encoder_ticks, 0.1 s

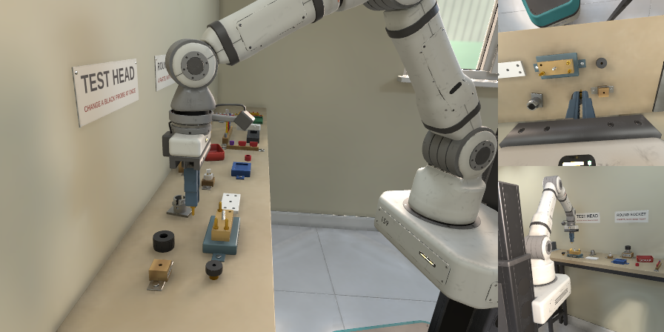R joints -7 34 86 0 61 21, 649 77 117, 0 0 -100, 23 97 0, 5. Torso joints 409. Base. Camera 668 615 378, -20 -92 -35, -98 19 5
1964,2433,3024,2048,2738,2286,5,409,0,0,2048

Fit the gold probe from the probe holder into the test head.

2001,2372,3129,2046,2697,2250,0,409,0,0,2048
